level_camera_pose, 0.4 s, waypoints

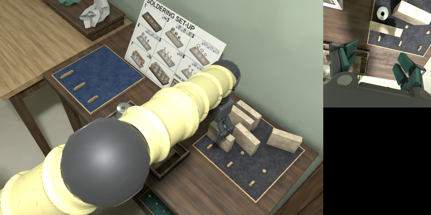R 162 812 549, -1 100 0, 62 1 -78, 94. Camera 977, 0 79 61, 100 0 0
R540703387499600500562501422094

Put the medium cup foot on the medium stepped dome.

R569706391500600500559500420112
